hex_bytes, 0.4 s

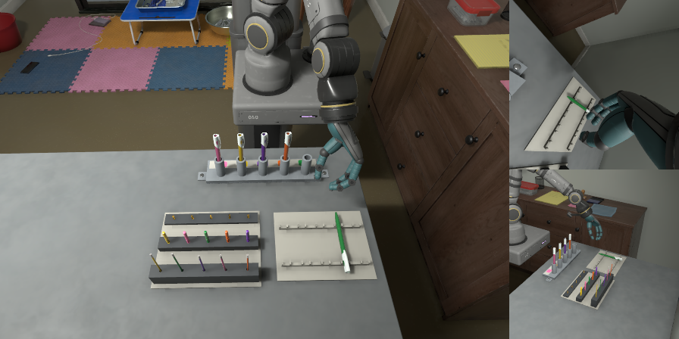R 129 481 353, -49 78 -39, 83 28 -48, 20, tips 12 22 104, 19 55 105, 5 56 105. Base. Camera 602, -1 79 62, 100 2 0

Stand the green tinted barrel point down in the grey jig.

72B9A393E637A41627BDB800800800800800800800800800800800800
